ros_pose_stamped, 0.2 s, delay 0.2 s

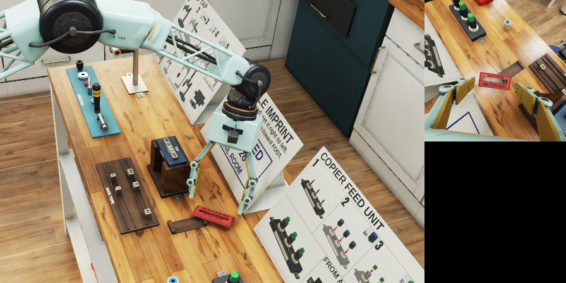R 956 -160 60, -26 -29 -92, -75 66 0, 122. Camera 436 -1068 1160, 35 67 -65, 92 -38 10
pose: {position: {x: 0.9560, y: -0.1604, z: 0.0598}, orientation: {x: 0.403, y: -0.893, z: 0.080, w: 0.181}}
gripper: {position: 0.1221}

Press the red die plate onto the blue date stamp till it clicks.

pose: {position: {x: 0.9487, y: -0.1708, z: 0.0326}, orientation: {x: 0.403, y: -0.894, z: 0.078, w: 0.178}}
